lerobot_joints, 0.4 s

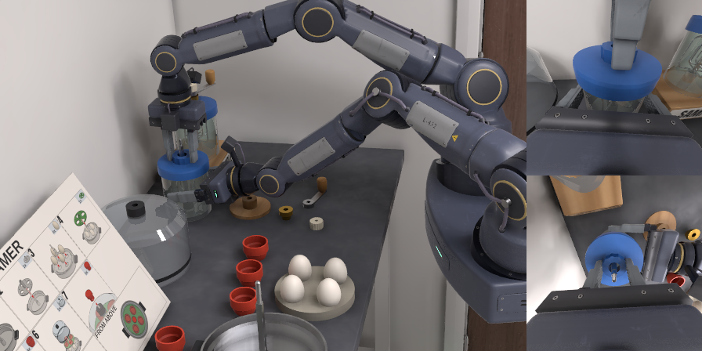R joints -6 61 -29 44 6 75 101, 653 -282 136, 0 0 -100, -94 35 0, 42. L joints -58 101 -43 54 -139 24 2, 653 -281 64, 87 -42 -25, -43 -90 0, 99. Torso joints 578. Base. Camera 479 1387 951, 0 -89 -47, -100 3 -7
{"right_j1.pos": -5.7, "right_j2.pos": 61.3, "right_j3.pos": -29.1, "right_j4.pos": 44.2, "right_j5.pos": 5.5, "right_j6.pos": 74.7, "right_j7.pos": 100.6, "right_grip.pos": 38, "left_j1.pos": -58.3, "left_j2.pos": 101.5, "left_j3.pos": -43.4, "left_j4.pos": 54.4, "left_j5.pos": -139.0, "left_j6.pos": 24.2, "left_j7.pos": 2.1, "left_grip.pos": 90, "t1.pos": 578.1, "forward.pos": 0.0, "left.pos": 0.0, "turn_left.pos": 0.0}

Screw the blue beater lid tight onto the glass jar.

{"right_j1.pos": -6.4, "right_j2.pos": 62.6, "right_j3.pos": -31.7, "right_j4.pos": 44.7, "right_j5.pos": 8.4, "right_j6.pos": 73.6, "right_j7.pos": 116.1, "right_grip.pos": 29, "left_j1.pos": -58.6, "left_j2.pos": 101.6, "left_j3.pos": -44.0, "left_j4.pos": 54.3, "left_j5.pos": -137.5, "left_j6.pos": 23.7, "left_j7.pos": 1.4, "left_grip.pos": 81, "t1.pos": 577.3, "forward.pos": 0.0, "left.pos": 0.0, "turn_left.pos": 0.0}
